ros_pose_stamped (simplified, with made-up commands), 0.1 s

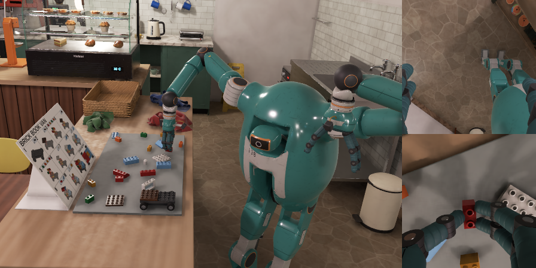R 174 -501 47, 1 1 -100, 87 49 1, 10, tips 0 -13 145, 12 14 146, -12 14 146. L 285 319 340, 0 0 -100, 0 -100 0, 126, tips 0 75 145, 12 -74 147, -12 -74 147. Base. Camera 1262 704 807, -68 -62 -39, -69 72 5
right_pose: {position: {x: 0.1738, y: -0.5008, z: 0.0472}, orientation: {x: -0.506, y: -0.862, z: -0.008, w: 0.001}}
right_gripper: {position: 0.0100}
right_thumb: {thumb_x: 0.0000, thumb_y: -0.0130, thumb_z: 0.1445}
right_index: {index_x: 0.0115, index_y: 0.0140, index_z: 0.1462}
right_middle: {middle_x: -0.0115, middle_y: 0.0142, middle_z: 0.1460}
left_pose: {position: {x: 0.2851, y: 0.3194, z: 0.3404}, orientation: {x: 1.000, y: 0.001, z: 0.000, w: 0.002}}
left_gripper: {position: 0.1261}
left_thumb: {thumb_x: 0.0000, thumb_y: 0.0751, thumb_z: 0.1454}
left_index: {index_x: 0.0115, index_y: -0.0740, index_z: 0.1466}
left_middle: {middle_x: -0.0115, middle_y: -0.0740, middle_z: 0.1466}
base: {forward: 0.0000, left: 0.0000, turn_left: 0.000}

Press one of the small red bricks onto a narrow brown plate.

right_pose: {position: {x: 0.2028, y: -0.4788, z: 0.0592}, orientation: {x: -0.499, y: -0.867, z: -0.008, w: 0.001}}
right_gripper: {position: 0.0000}
right_thumb: {thumb_x: 0.0000, thumb_y: 0.0045, thumb_z: 0.1357}
right_index: {index_x: 0.0115, index_y: 0.0004, index_z: 0.1407}
right_middle: {middle_x: -0.0115, middle_y: 0.0011, middle_z: 0.1411}
left_pose: {position: {x: 0.2859, y: 0.3193, z: 0.3401}, orientation: {x: 1.000, y: 0.001, z: 0.000, w: 0.002}}
